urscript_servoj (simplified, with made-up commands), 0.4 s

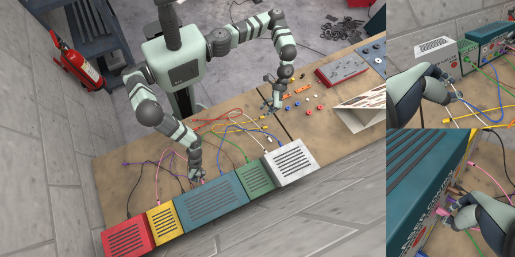R joints 120 0 28 97 40 1 109, 572 -130 144, 54 39 -75, -1 -88 -47, 2, tips 12 30 104, 13 51 105, 6 38 53, -9 37 47. L joints 96 96 87 123 44 -13 -50, 414 291 252, -5 -59 -81, -100 9 -1, 12, tips 12 -22 104, 13 -57 105, 6 -36 62, -8 -34 55. Torso joints 793. Base. Camera 655 -132 1092, -35 8 -93, 41 91 -8
right: servoj([2.0923, -0.0009, 0.4820, 1.6943, 0.6989, 0.0235, 1.9023])
right: rq_move(248)
right: set_thumb([0.012, 0.030, 0.104])
right: set_index([0.013, 0.051, 0.105])
right: set_middle([0.006, 0.038, 0.053])
right: set_ring([-0.009, 0.037, 0.047])
left: servoj([1.6736, 1.6822, 1.5165, 2.1486, 0.7600, -0.2254, -0.8677])
left: rq_move(216)
left: set_thumb([0.012, -0.022, 0.104])
left: set_index([0.013, -0.057, 0.105])
left: set_middle([0.006, -0.036, 0.062])
left: set_ring([-0.008, -0.034, 0.055])
set_torso([0.793])
set_base([0.000, 0.000, 0.0000])

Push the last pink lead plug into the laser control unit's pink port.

right: servoj([2.0731, -0.0090, 0.4730, 1.6282, 0.6898, 0.0033, 1.8756])
right: rq_move(255)
right: set_thumb([0.020, 0.062, 0.086])
right: set_index([0.021, 0.017, 0.084])
right: set_middle([0.006, 0.038, 0.052])
right: set_ring([-0.009, 0.036, 0.047])
left: servoj([1.6720, 1.6764, 1.5146, 2.1418, 0.7585, -0.2257, -0.8688])
left: set_middle([0.006, -0.037, 0.062])
